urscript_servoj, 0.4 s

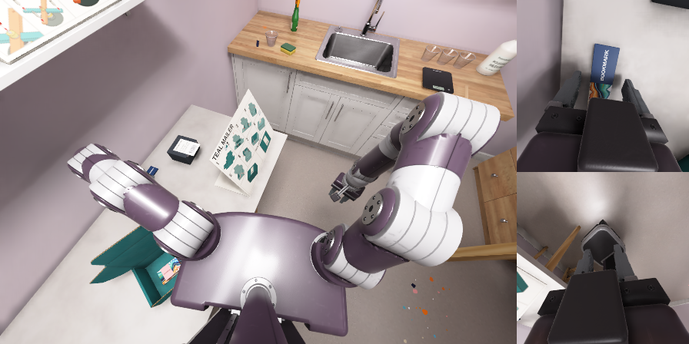R joints 19 13 43 114 0 8 14, 312 -273 139, 0 0 -100, -54 -84 0, 40. L joints 66 66 28 45 26 41 -99, 328 633 32, 28 -8 -96, -23 -97 1, 77. Torso joints 809. Base. Camera 5 11 846, 46 7 -88, 14 -99 0
servoj([0.3265, 0.2345, 0.7579, 1.9971, 0.0023, 0.1466, 0.2402]) # right
rq_move(146) # right
servoj([1.1536, 1.1583, 0.4858, 0.7886, 0.4579, 0.7178, -1.7332]) # left
rq_move(46) # left
set_torso([0.809])
set_base([0.000, 0.000, 0.0000])

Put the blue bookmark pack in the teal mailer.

servoj([0.3269, 0.2353, 0.7579, 1.9963, 0.0015, 0.1469, 0.2408]) # right
servoj([1.1493, 1.2080, 0.4788, 0.7564, 0.4699, 0.7025, -1.7409]) # left
set_base([0.000, 0.000, -0.0001])
